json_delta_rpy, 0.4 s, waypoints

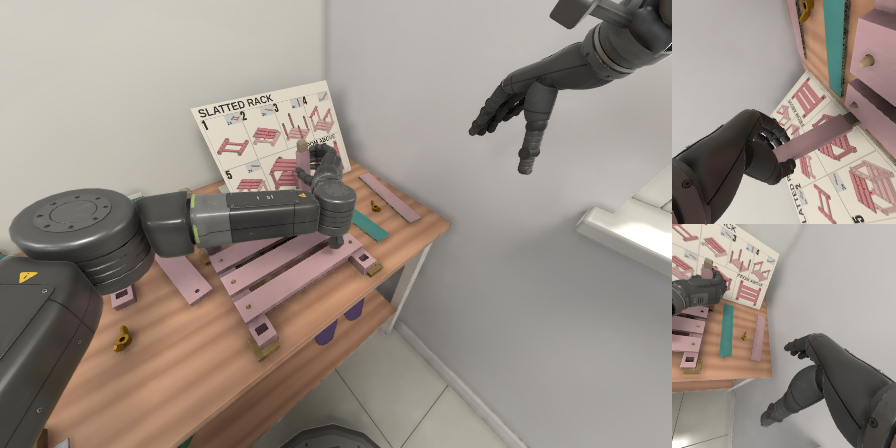R 466 -328 1088, 0 0 -100, 100 0 0, 96, tips 15 -12 123, 21 106 124, 4 106 125, -13 107 122, -28 104 102. L 675 -40 938, 78 59 -19, -60 80 1, 25, tips 14 -29 124, 21 -68 125, 4 -69 125, -13 -69 122, -28 -65 109. Base. Camera 162 -17 1263, 69 -14 -71, -17 -99 3

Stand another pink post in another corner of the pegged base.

{"right": {"position": {"x": 0.9, "y": 0.1, "z": -0.1}, "rotation": {"roll": 0.0, "pitch": 0.2, "yaw": 0.0}}, "left": {"position": {"x": 0.0, "y": 0.0, "z": -10.0}, "rotation": {"roll": 0.1, "pitch": 0.6, "yaw": 0.0}, "grip": 0.09, "thumb": {"thumb_x": 4.3, "thumb_y": -32.4, "thumb_z": -13.6}, "index": {"index_x": -0.5, "index_y": 18.7, "index_z": -6.0}, "middle": {"middle_x": 0.9, "middle_y": 11.5, "middle_z": -4.0}, "ring": {"ring_x": 0.0, "ring_y": 2.9, "ring_z": 0.0}, "little": {"little_x": 0.1, "little_y": 0.1, "little_z": 0.0}}, "base": {"forward": -0.5, "left": -0.2, "turn_left": 0.0}}
